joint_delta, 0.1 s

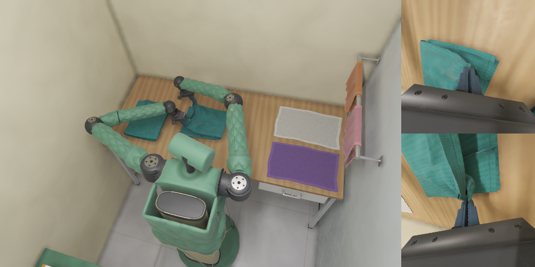R joints 95 -12 -110 60 -84 97 -109, 806 259 927, -1 -42 -91, 1 91 -42, 3. L joints 83 71 -94 129 95 -62 53, 579 260 928, 0 -42 -91, 1 91 -42, 3. Torso joints 671. Base. Camera -510 -339 2698, 49 22 -84, 27 -96 -10

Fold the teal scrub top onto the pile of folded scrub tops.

R488487492484490491496497 L500507478492498521480498 T495 B500500500
